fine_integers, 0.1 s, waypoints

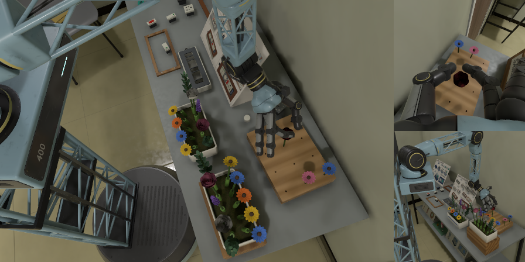R 717 164 199, 57 -55 -61, -68 -74 3, 12, tips 0 -19 176, 30 125 157, 0 17 178, -30 125 157. Camera 568 -251 1094, -16 42 -90, 99 4 -16
71749,16370,19893,23758,-9025,11566,1211,0,-1888,17555,3034,12470,15701,0,1653,17770,-3034,12502,15657

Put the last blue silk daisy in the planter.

80439,11239,16568,20422,-12814,10083,1231,0,-1887,17545,3034,12480,15723,0,1581,17768,-3034,12491,15669
